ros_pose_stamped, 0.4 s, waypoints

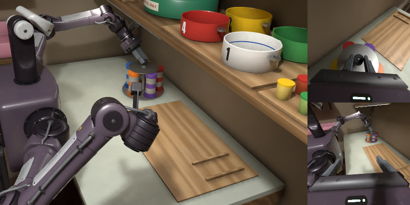R 254 -320 327, 21 91 -36, 98 -22 0, 110. L 624 345 166, 45 -54 -71, -76 -65 0, 31. Base. Camera -54 -1059 827, 41 77 -50, 90 -44 5
right_pose: {position: {x: 0.2537, y: -0.3204, z: 0.3273}, orientation: {x: -0.644, y: -0.516, z: -0.443, w: 0.351}}
right_gripper: {position: 0.1100}
left_pose: {position: {x: 0.6244, y: 0.3445, z: 0.1657}, orientation: {x: 0.839, y: -0.388, z: 0.346, w: 0.162}}
left_gripper: {position: 0.0310}
base: {forward: 0.0000, left: 0.0000, turn_left: 0.000}

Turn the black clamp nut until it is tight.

right_pose: {position: {x: 0.2537, y: -0.3204, z: 0.3273}, orientation: {x: -0.643, y: -0.517, z: -0.442, w: 0.351}}
left_pose: {position: {x: 0.6263, y: 0.3440, z: 0.1637}, orientation: {x: 0.746, y: -0.547, z: 0.305, w: 0.227}}
left_gripper: {position: 0.0460}
base: {forward: 0.0002, left: -0.0010, turn_left: 0.000}
